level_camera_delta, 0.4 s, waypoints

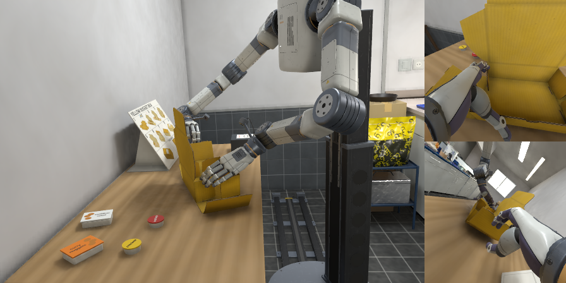R -100 370 1460, 8 82 -57, 21 -57 -79, 44, tips 15 17 124, 23 76 125, 6 77 126, -10 41 66, -21 39 60. L -2 412 1145, -42 81 42, 76 6 65, 96, tips 15 36 106, 21 -130 107, 4 -130 108, -13 -131 105, -31 -125 83. Base. Camera 1275, -2 24 97, 100 7 0

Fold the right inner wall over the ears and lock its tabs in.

R502501483500500500501t500500500i500499500m500500500r500500500l500500499 L501506500502500496500t500500500i494510505m501500500r500500500l500500501 B500500500
